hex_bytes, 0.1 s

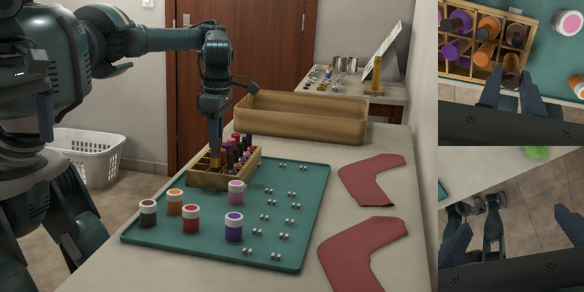R -289 251 695, 0 100 0, -46 0 -89, 110. L -1 399 1159, 0 100 0, -30 0 -95, 23. Base. Camera 520, 1 33 94, 100 -2 0

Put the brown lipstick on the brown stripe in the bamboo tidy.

8008008008008008000007FE7FF841800800800D7A800800800
